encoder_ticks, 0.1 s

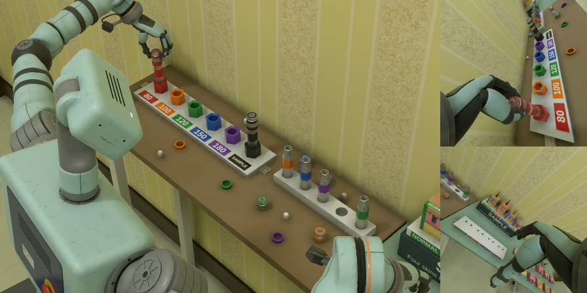R joints 129 134 -83 118 139 -106 46, 317 -469 330, 0 0 -100, 100 0 0, 81, tips 13 -10 103, 18 89 104, 3 90 105. L joints 41 86 -23 61 144 -91 -32, 500 554 126, 0 -1 -100, -75 67 0, 20, tips 13 -22 104, 20 -55 105, 5 -55 105. Torso joints 224. Base. Camera -212 -875 1237, 39 63 -67, 82 -57 -5
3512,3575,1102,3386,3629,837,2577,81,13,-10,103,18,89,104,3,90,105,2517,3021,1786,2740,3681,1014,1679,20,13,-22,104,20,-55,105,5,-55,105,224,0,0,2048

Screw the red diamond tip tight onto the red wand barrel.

3512,3577,1103,3387,3630,836,2577,81,13,-10,103,18,89,104,3,90,105,2587,2977,1774,2657,3722,872,1617,5,13,-32,101,19,-49,103,5,-52,104,224,0,0,2048
